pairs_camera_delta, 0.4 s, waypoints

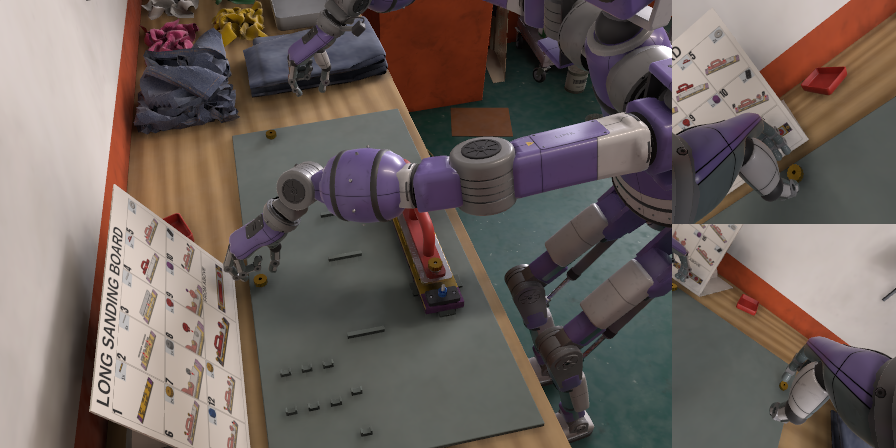R -57 -299 1395, 7 72 69, -98 18 -9, 22, tips 15 21 124, 15 73 125, 6 44 74, -10 40 66. L -146 84 1168, 7 71 70, 98 -17 8, 38, tips 15 -20 124, 24 -73 126, 6 -73 126, -10 -40 66. Base. Camera 915, -7 -71 -70

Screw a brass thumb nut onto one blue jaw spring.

R: position x=+0 y=+0 z=+0 grip=-1 thumb thumb_x=+0 thumb_y=+0 thumb_z=+0 index index_x=+0 index_y=+0 index_z=+0 middle middle_x=+0 middle_y=+0 middle_z=+0 ring ring_x=+0 ring_y=+0 ring_z=+0 | L: position x=+3 y=+19 z=+18 grip=-1 thumb thumb_x=+0 thumb_y=+0 thumb_z=+1 index index_x=+0 index_y=+0 index_z=+0 middle middle_x=+0 middle_y=+0 middle_z=+0 ring ring_x=+0 ring_y=+0 ring_z=+0 | base forward=+0 left=+0 turn_left=+0.0
